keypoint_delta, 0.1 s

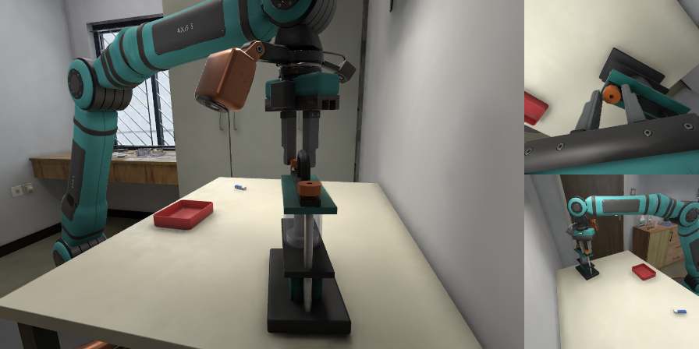R 57 68 419, 0 100 0, 61 0 -79, 31. Camera 1090, 0 22 98, 100 2 0

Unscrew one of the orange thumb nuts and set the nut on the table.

R501500500531501511467501490
